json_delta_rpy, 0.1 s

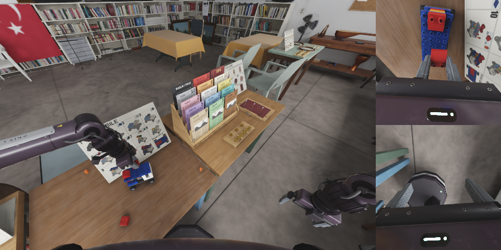R 236 -450 104, 0 0 -100, -63 -77 0, 110. L 424 253 155, 9 -19 -98, 91 41 0, 30. Base. Head 0 46. Camera 134 0 717, 70 0 -72, 0 -100 0

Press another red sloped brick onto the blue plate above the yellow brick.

{"left": {"position": {"x": -4.8, "y": 3.3, "z": -3.1}, "rotation": {"roll": 0.0, "pitch": 0.1, "yaw": -0.4}, "grip": 0.00}}
